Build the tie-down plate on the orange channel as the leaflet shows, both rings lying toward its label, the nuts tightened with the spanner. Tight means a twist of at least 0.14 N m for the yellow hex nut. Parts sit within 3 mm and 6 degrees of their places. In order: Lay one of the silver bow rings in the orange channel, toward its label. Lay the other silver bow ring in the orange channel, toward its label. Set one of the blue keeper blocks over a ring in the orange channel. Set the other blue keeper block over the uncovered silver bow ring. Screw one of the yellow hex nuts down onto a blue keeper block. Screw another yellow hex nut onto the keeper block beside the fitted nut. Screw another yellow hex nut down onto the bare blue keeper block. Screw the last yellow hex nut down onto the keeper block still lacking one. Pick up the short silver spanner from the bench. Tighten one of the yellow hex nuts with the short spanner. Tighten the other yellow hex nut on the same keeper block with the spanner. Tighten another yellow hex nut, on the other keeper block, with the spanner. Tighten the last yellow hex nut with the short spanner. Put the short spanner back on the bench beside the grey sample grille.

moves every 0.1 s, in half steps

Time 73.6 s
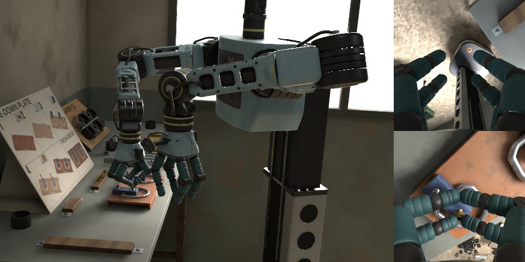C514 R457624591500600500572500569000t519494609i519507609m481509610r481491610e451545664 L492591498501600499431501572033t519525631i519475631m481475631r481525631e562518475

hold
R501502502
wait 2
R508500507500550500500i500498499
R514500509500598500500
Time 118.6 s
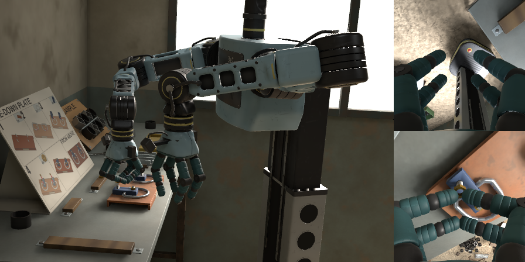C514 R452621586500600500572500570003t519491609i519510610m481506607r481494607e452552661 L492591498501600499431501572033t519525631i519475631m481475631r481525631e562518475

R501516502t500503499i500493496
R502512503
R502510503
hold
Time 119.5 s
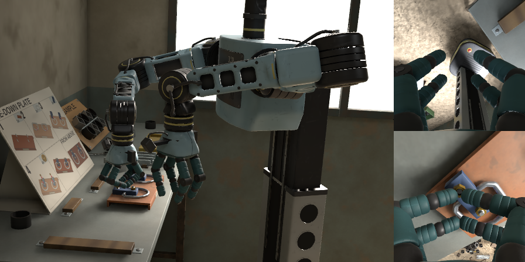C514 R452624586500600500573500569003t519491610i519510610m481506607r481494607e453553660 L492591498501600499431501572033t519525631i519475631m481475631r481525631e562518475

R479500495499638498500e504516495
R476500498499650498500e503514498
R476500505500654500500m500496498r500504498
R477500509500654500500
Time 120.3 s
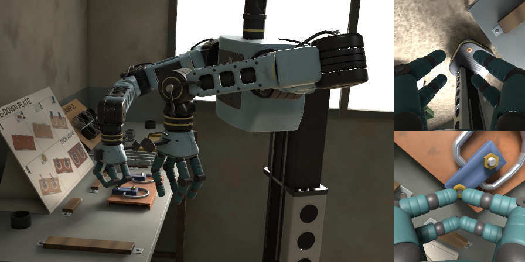C514 R445624587501600500555500416003t519491610i519510610m481506608r481494608e455560662 L492591498501600499431501572033t519525631i519475631m481475631r481525631e562518475

R496500528501654502500
R501500529501654502500
R508500528500652500500
R515500527500654500500
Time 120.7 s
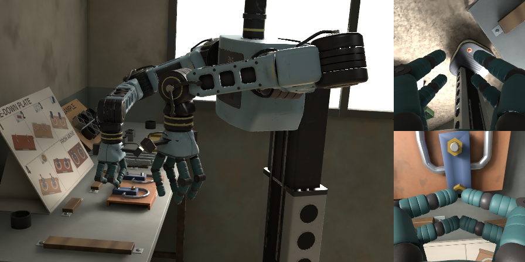C514 R444624591500600500470500405003t519491610i519510610m481506608r481494608e457563666 L492591498501600499431501572033t519525631i519475631m481475631r481525631e562518475

R519500523500654500500
R521500519500654500500e516524515
R525500514500654500500
R526500508500654500500
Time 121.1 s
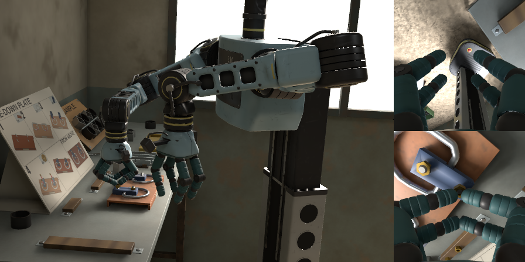C514 R447624593500600500411500453003t519491610i519510610m481506608r481494608e460567669 L492591498501600499431501572033t519525631i519475631m481475631r481525631e562518475

R527500503500654500500
R528500497500652500500
R524500492500652500500e519536486
R522500489500646500500e518534484
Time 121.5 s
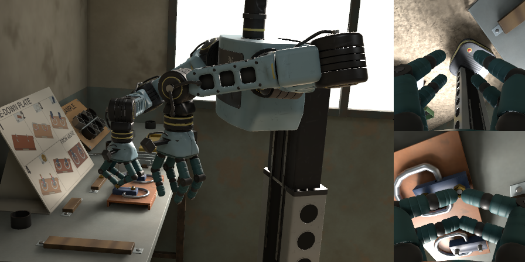C514 R451624593500600500413500549003t519491610i519510609m481506608r481494608e464573669 L492591498501600499431501572033t519525631i519475631m481475631r481525631e562518475

R516500491500606500500
hold
hold
hold
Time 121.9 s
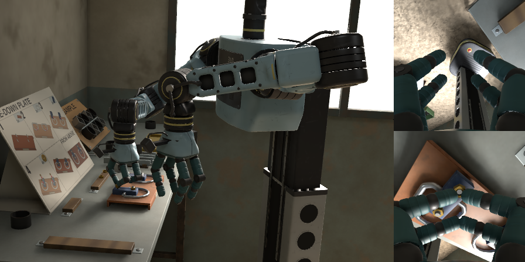C514 R453624592500600500444500583003t519491610i519510609m481506608r481494608e465576667 L492591498501600499431501572033t519525631i519475631m481475631r481525631e562518475

hold
hold
R501498504499490498500t500503499i500496498m500498499r500502499
R498498507499474498500t500499500i500499500m500501500r500501500
R493498510500432500500t500498500i500502500m500502500r500498500
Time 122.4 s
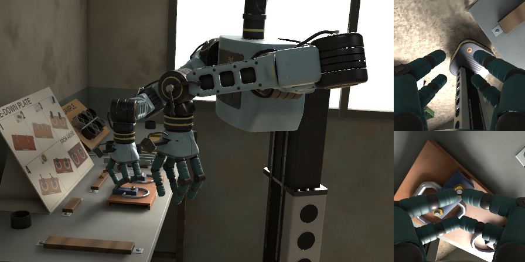C514 R453624592500600500440500580003t519491610i519510610m481507608r481494608e465576667 L492591498501600499431501572033t519525631i519475631m481475631r481525631e562518475

R488498514498392501500t500495500i500505500m500504500r500496500
R481498514498362501500t500495500i500506500m500504500r500495500
R478498511500350500500i500503499m500505500r500494500e475458511
R476498505500346500500m500504501r500495501
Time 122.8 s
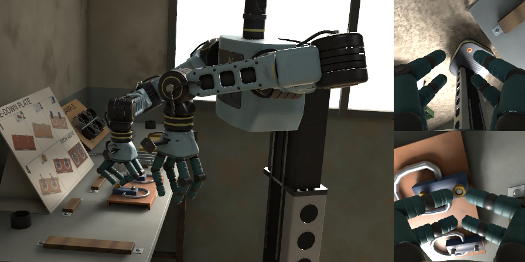C514 R451624594500600500406500534012t519486610i519514610m481510608r481490608e462571669 L492591498501600499431501572033t519525631i519475631m481475631r481525631e562518475

R476498501500344500500
R478498494500344500500t500500499m500502501
R480498490500344500500
R484498485500344500500
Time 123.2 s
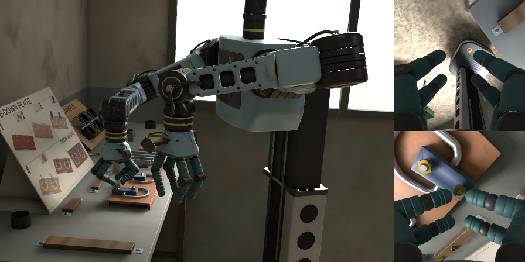C514 R447624593500600500415500448013t519485609i519514609m481514609r481486609e459566668 L492591498501600499431501572033t519525631i519475631m481475631r481525631e562518475

R487498482499344498500e482470479
R492498479500344500500e482470476
R498500477500344500500e484472475
R503500478500344500500
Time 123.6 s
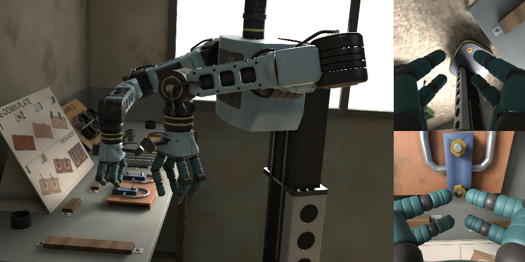C514 R444624589500600500499500400013t519485609i519514609m481514609r481486609e456561665 L492591498501600499431501572033t519525631i519475631m481475631r481525631e562518475

R509498478500344500500
R514498482500344500500
R519498486497346500500
R522498489499346498500
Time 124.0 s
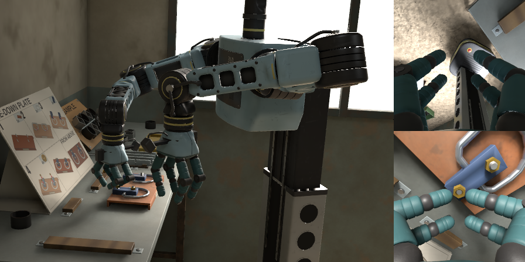C514 R446624586500600500577500437013t519485609i519514609m481514609r481486609e454558661 L492591498501600499431501572033t519525631i519475631m481475631r481525631e562518475

R525500494500344500500e492478489
R526500498500344500500e491476492
R525500504498352501500e493478498
R516500505500394500500
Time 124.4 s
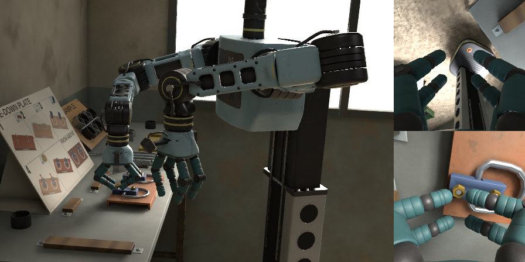C514 R450624585500600500598500520013t519485609i519514609m481514609r481486609e453555660 L492591498501600499431501572033t519525631i519475631m481475631r481525631e562518475

R511500505500442500500
hold
hold
hold
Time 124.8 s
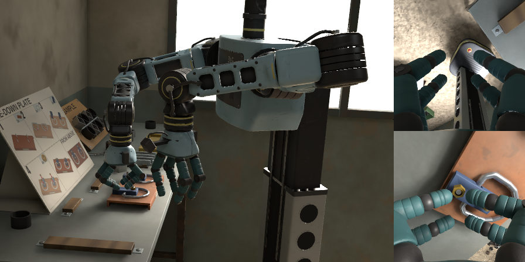C514 R451624585500600500590500544013t519485609i519514609m481514609r481486609e453554660 L492591498501600499431501572033t519525631i519475631m481475631r481525631e562518475

hold
R498498501500510500500t500505500i500495500m500495500r500505500
R496498501498526501500
R488498501498568501500t500505500m500495500r500505500
R483500500500608500500t500505500i500495500m500495500r500505500
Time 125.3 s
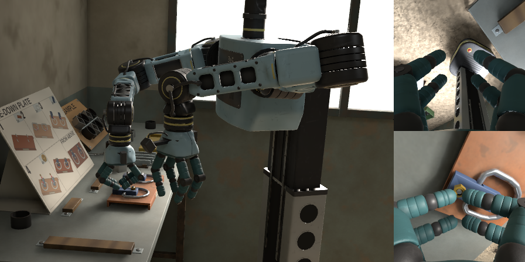C514 R450624585500600500595500531004t519490609i519510609m481510609r481490609e453554660 L492591498501600499431501572033t519525631i519475631m481475631r481525631e562518475

R478500504500638500500t500505500i500499500m500495500r500505500
R478500507500650500500t500500499m500499500r500501500e505516504
R479502513500654500500t500501498i500496497m500499498r500501498e505514511
R482502516500656500500t500502497i500493495m500497496r500503496
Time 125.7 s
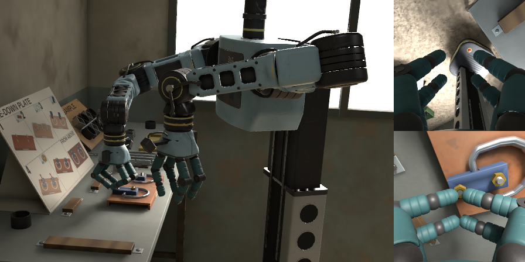C514 R447624585500600500587500452003t519491609i519511610m481507609r481493609e454557661 L492591498501600499431501572033t519525631i519475631m481475631r481525631e562518475

R485500521500656500500t500504497i500492494m500495495r500505495
R489500523498656501500i500493495r500504497
R493500528500656500500r500504498
R498500528500656500500i500495497m500495498r500504498
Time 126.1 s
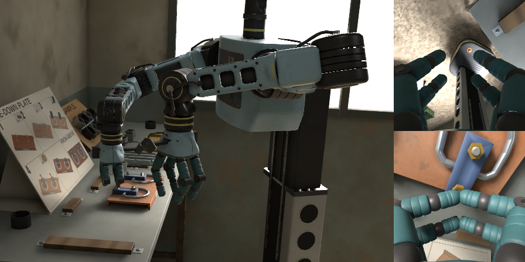C514 R444624588500600500516500401000t519494606i519507607m481506607r481494607e456561664 L492591498501600499431501572033t519525631i519475631m481475631r481525631e562518475

R506500528500656500500t500502500e512520523
R511500525500656500500
R515500521500656500500m500495497r500505497
R520498517500656500500i500495497
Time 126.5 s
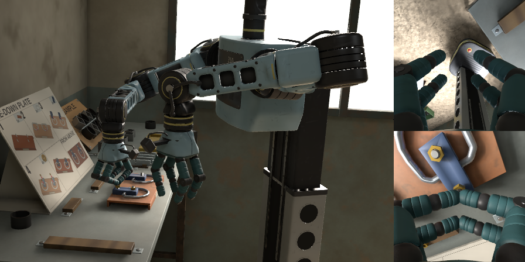C514 R445624592500600500433500426000t519494607i519506608m481506608r481494608e458565668 L492591498501600499431501572033t519525631i519475631m481475631r481525631e562518475

R523500515500656500500t500500501i500499500m500499500r500502500
R525500511500656500500t500499501r500501500e519528509
R525500504500656500500m500499499
R525500497500654500500i500499499
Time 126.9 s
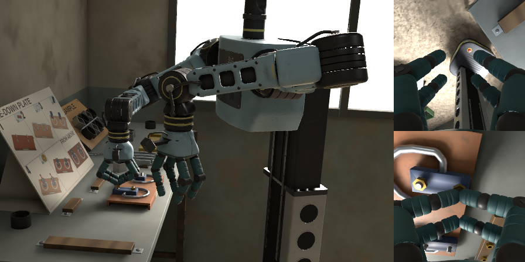C514 R449624594500600500400500506000t519493608i519507609m481506609r481493609e461570670 L492591498501600499431501572033t519525631i519475631m481475631r481525631e562518475

R524500492500654500500
R522500489500648500500t500501500
R516500491500606500500
R509500496500558500500
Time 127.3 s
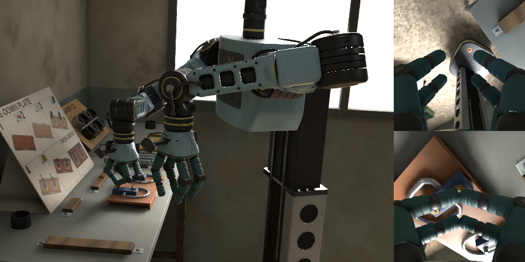C514 R452624592500600500431500573000t519493608i519507608m481507609r481494609e465576668 L492591498501600499431501572033t519525631i519475631m481475631r481525631e562518475

Ri500498499
hold
Rm500499499
R501500502500500500500
Rr500501499
R501500504500496500500i500499499m500499499
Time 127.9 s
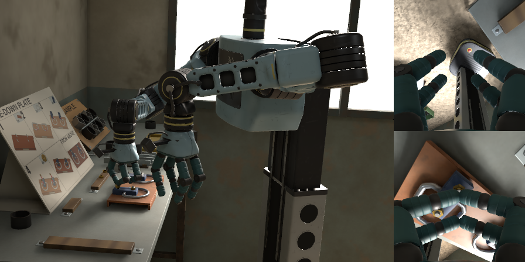C514 R453624592500600500444500583000t519494608i519507608m481507609r481493609e466577667 L492591498501600499431501572033t519525631i519475631m481475631r481525631e562518475

R501500504500486500500t500497500i500503500m500503500r500497500
R496498508500456500500t500493500i500506500m500507500r500493500e488482507
R491498512500412500500t500492501i500507501r500493501e481470511
R483498515500374500500t500495501e478462514
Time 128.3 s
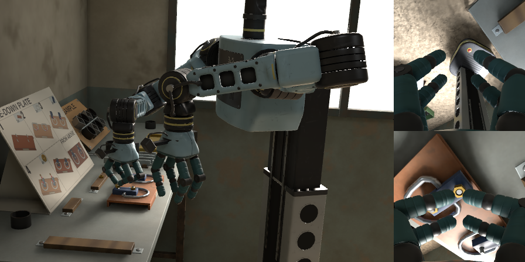C514 R452624593500600500421500562009t519487609i519512609m481512609r481488609e464575668 L492591498501600499431501572033t519525631i519475631m481475631r481525631e562518475

R479498513500354500500r500497500e477460512
R476498508500346500500
R477500502500346500500
R476500498499344498500m500501500
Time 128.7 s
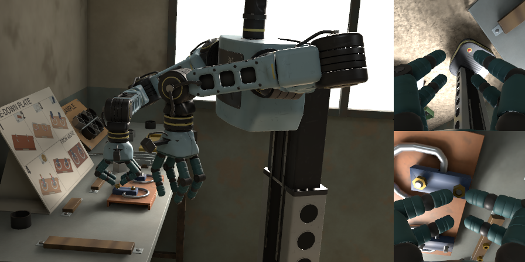C514 R448624594500600500400500490012t519486609i519514609m481514609r481486609e461569669 L492591498501600499431501572033t519525631i519475631m481475631r481525631e562518475

R480498493499344498500
R482498489500344500500
R485498483498344501500e480468480
R490498480498344501500
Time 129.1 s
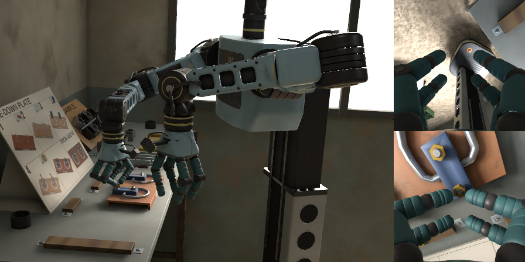C514 R445624591500600500455500411012t519486609i519514609m481515609r481486609e458564667 L492591498501600499431501572033t519525631i519475631m481475631r481525631e562518475

R496498478498344501500
R501498477500344500500
R506498478500346500500
R510498480500346500500
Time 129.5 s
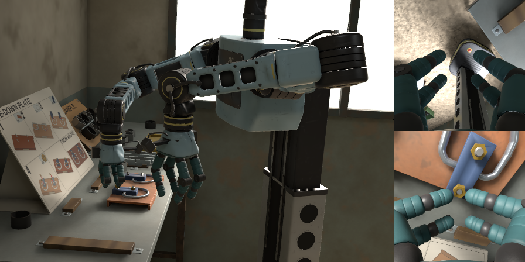C514 R445624587500600500542500409012t519486609i519514609m481515609r481486609e455560663 L492591498501600499431501572033t519525631i519475631m481475631r481525631e562518475

R517500483500344500500e490480480
R521500487498344501500e490476483
R523498491498344501500
R525498497500344500500
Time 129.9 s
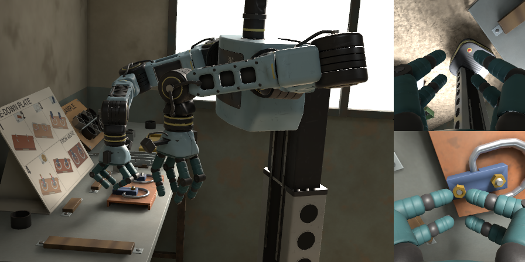C514 R448624585500600500597500476012t519486609i519514609m481515609r481486609e454556660 L492591498501600499431501572033t519525631i519475631m481475631r481525631e562518475

R527500503500344500500
R521500505500372500500
R514500505500420500500
hold
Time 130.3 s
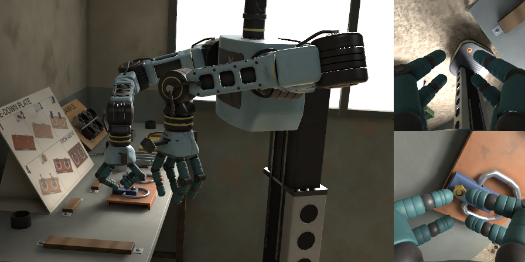C514 R451624585500600500591500541012t519486609i519514609m481515609r481486609e453554660 L492591498501600499431501572033t519525631i519475631m481475631r481525631e562518475

R502500503500488500500
hold
hold
hold
R501498502500510500500t500505500i500495500m500495500r500505500
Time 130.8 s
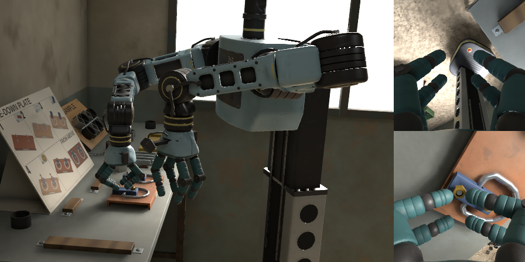C514 R451625585500600500590500544012t519486609i519514609m481515609r481486609e453554660 L492591498501600499431501572033t519525631i519475631m481475631r481525631e562518475

R498498501500526500500
R492498499500564500500t500505500i500495500r500505500
R484498499498600501500t500503500i500495500m500495500r500505500e502508499
R481500501498626501500t500500499i500500499m500495500r500505500e503510500
